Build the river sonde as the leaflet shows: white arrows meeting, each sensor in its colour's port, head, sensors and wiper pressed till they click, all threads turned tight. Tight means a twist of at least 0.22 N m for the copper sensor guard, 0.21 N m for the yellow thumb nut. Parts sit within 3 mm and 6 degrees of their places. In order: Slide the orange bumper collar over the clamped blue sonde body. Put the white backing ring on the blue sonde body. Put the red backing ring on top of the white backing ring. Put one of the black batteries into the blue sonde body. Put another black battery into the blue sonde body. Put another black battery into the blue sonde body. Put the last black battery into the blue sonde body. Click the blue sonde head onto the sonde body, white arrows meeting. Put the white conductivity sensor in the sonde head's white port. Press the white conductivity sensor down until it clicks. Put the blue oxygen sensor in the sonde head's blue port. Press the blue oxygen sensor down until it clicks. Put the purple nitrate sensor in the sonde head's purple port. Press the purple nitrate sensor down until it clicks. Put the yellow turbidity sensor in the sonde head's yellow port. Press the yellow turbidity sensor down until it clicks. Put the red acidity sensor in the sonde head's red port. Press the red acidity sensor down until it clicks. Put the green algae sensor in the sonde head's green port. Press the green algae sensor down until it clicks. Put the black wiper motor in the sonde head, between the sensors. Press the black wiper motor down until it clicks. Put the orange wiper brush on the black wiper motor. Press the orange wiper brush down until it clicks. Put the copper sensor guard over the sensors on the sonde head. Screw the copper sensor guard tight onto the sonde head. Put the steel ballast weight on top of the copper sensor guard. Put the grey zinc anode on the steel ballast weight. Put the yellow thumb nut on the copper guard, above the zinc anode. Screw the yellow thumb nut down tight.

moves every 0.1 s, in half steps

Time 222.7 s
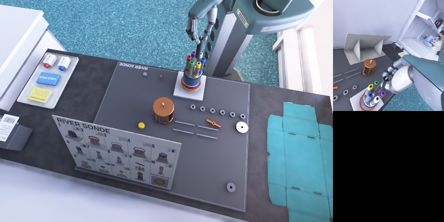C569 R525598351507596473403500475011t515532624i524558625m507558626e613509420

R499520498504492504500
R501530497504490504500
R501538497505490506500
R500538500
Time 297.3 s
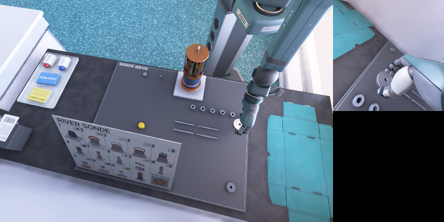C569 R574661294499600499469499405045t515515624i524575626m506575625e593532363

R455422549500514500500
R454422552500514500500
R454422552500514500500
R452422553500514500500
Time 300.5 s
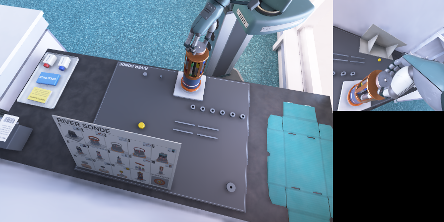C569 R525608350498600499420498440045t515515624i524575626m506575625e607509415

R500520500500500500500
R500514500
R500508500
hold
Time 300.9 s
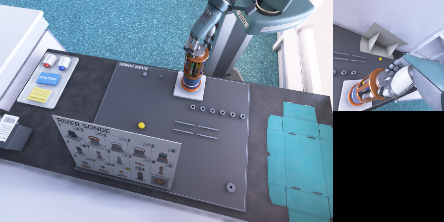C569 R525611350498600499420498440045t515515624i524575626m506575625e605509414

hold
Rt502515498i499492498m500494499
R500498500t501505500i500497500m500498500
R500496500t500499500i500501500m500501500
R500494500t500497500i500503500m500503500
R500484500t500495500i500505500m500505500
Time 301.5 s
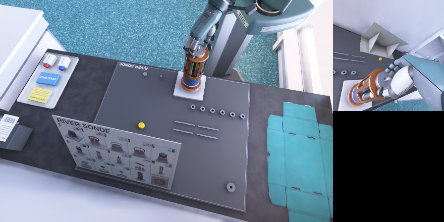C569 R525611350499600499420498440049t515513625i524576626m506577625e606509414

R501474502t500491500i500512500m500510500
R501464502t500494500i500509500m500508500
R500460500t500498500
R500476500
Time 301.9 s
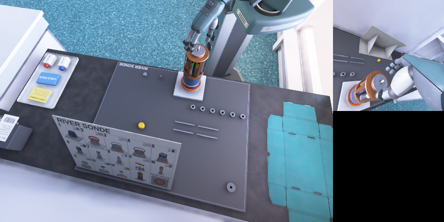C569 R525603350498600499420498440065t515506625i524587626m506586625e609509417

R500492500
hold
hold
hold
Rt500498500i499503500m500495499
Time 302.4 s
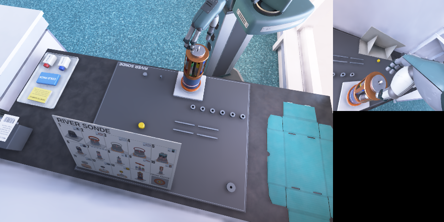C569 R525602350498600499420498440065t515507625i524587626m506586625e610509417

Rt500492500i496509500m499478490
Rt500486499i494515499m499464472
Rt500483498i494515498m500464460
Ri495510498m502479461
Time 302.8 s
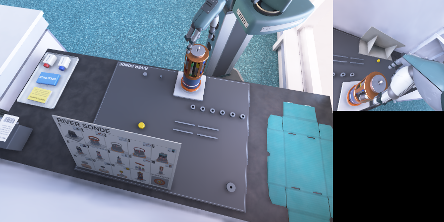C569 R525602350498600499420498440068t515492624i518603625m506547592e610509417

Rm502494478
Rm500497491
Rm500499496
hold
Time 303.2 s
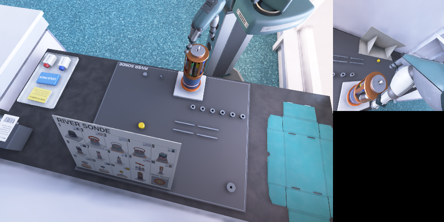C569 R525602350498600499420498440071t515488623i516606624m506543576e610509417

hold
R501486493500498500500t500515502i499491502
R504474485t500517499i499489501
R511486468499494498500t500516497i500487501
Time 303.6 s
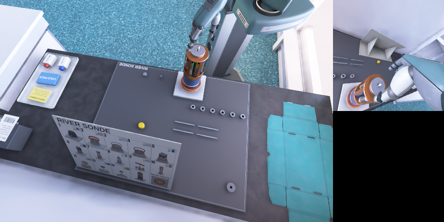C569 R526599348499600499421498439052t515502624i515596625m506543575e610509417

R515506450499490498500t500511490i500489494
R519524430499486498500t501511484i500488487
R523534417498486496500t501508488i501488483
R529538410496486497500t500505492i500495491
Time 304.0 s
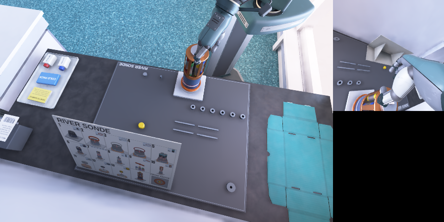C569 R530605332501600498427499432032t516515609i516579611m506543575e604509411

R532542406496486497500t500502497i501497494
R531544404496486497500t500502499i500499501m500500499
R531544404496486497500t500501499i500498498
R531546404496488497500t500504499i500497499
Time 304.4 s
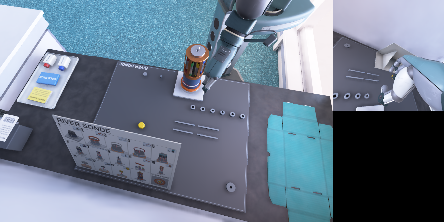C569 R536614312503600497435500424029t516516607i516578609m506543574e596512398

R531548404496488497500t500507498i501493497m500500497
R530548407496488497500t500499500i500500499m500501500
R531548409496490497500t500497500
R531550409495492498500m500500502
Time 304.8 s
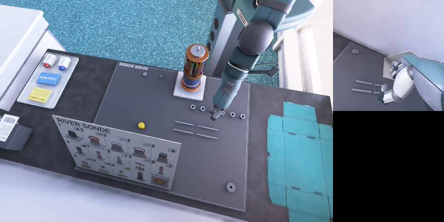C569 R542625292506600496441500419028t516517607i516576607m506544574e590519383

R529552410495492498500
R529554410496492497500i500501500
R528554412496492497500
R528556412496494497500
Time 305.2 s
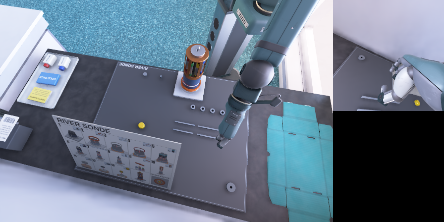C569 R547637273508600495446500416029t516517607i516577607m506543574e587530368

R526556413496494497500
R527558415496494497500
R527560415496496497500
R525560416496496497500
